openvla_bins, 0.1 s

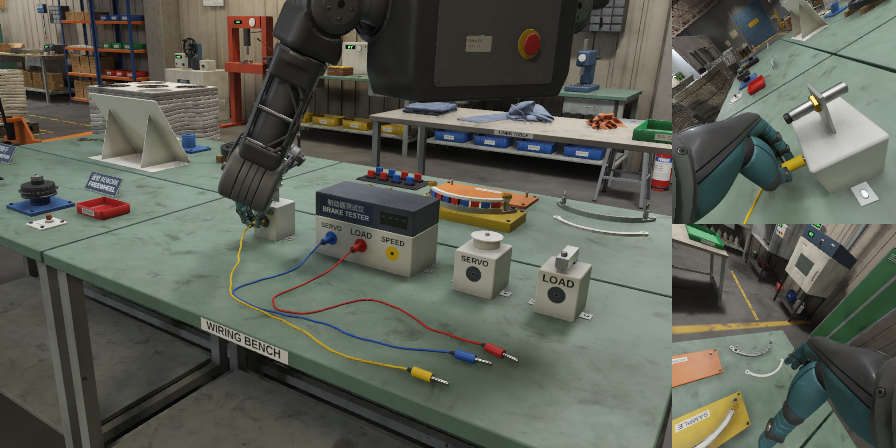R 465 -397 1556, -8 93 37, 100 6 6, 96, tips 15 -12 123, 21 106 124, 4 106 125, -13 107 122. L -209 -6 1522, 1 93 36, 86 17 -47, 7, tips 12 -36 124, 24 -58 126, 6 -56 126, -10 -43 55. Base. Camera 536, 1 -95 -32

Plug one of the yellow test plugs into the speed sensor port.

128 128 128 128 128 128 255 128 128 128 128 128 128 128 128 128 128 128 128 128 128 128 128 128 128 0 128 128 128 128 128 128 128 128 128 128 128 128 128 128 128
